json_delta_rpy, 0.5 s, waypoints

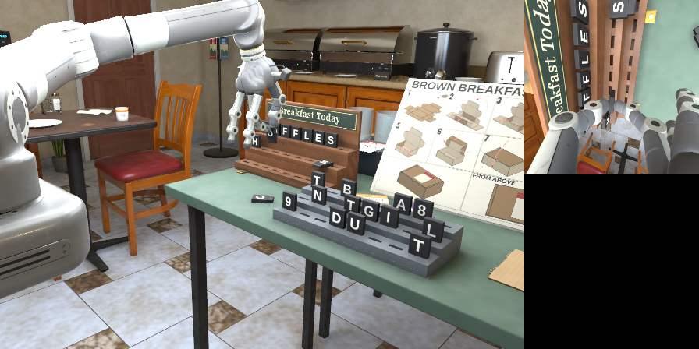R 773 141 144, 32 -3 -95, -94 7 -32, 5, tips 0 -16 176, 30 111 168, 0 13 179, -30 110 168. Base. Camera -73 -571 340, 72 63 -29, 66 -75 1

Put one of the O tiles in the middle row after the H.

{"arm": {"position": {"x": 21.1, "y": 43.0, "z": -22.3}, "rotation": {"roll": 0.3, "pitch": -0.4, "yaw": 0.2}, "grip": 0.00, "thumb": {"thumb_x": 0.0, "thumb_y": 3.2, "thumb_z": -1.0}, "index": {"index_x": 0.0, "index_y": -0.1, "index_z": 0.1}, "middle": {"middle_x": 0.0, "middle_y": -6.2, "middle_z": -2.7}, "ring": {"ring_x": 0.0, "ring_y": 0.5, "ring_z": 0.0}}}
